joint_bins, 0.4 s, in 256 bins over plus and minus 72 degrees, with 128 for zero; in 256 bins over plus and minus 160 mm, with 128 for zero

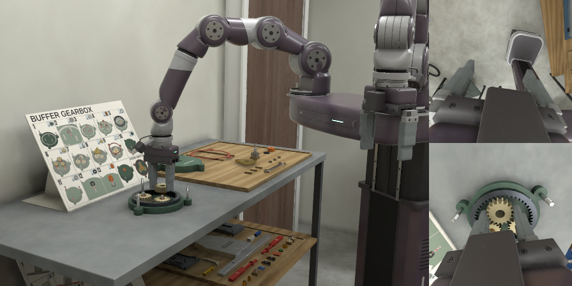R joints 14 62 15 78 0 25 128, 498 -295 52, 0 0 -100, -63 78 0, 47. L joints 39 -5 28 128 0 29 -39, 248 340 274, 0 0 -100, 0 -100 0, 94. Torso joints 863. Base. Camera 973 1089 483, -42 -89 -20, -91 42 1

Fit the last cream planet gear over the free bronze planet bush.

129 130 128 127 128 128 126 100 128 128 128 128 128 128 129 255 128 128 128 128
